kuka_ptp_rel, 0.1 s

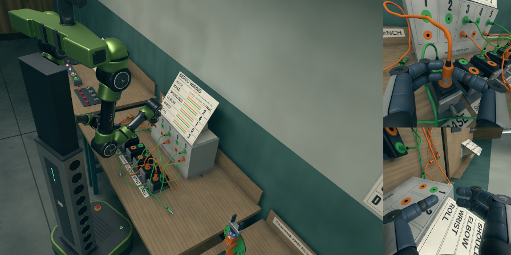R joints 6 -18 132 17 -97 -59, 437 -118 319, 53 71 -46, 16 44 88, 30, tips 0 -24 129, 12 23 130, -12 23 131. L joints 7 -17 76 81 -93 -25, 363 29 133, 63 -76 -16, -77 -64 1, 11, tips 0 15 128, 12 -13 129, -12 -14 129. Torso joints 824. Base. Camera -696 -1148 1359, 69 43 -59, 59 -80 11

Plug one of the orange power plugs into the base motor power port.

R: GRIP(30.6)
L: PTP_REL {A1 -0.41, A2 0.18, A3 -0.26, A4 0.22, A5 0.35, A6 -0.05}
L: GRIP(0.0)
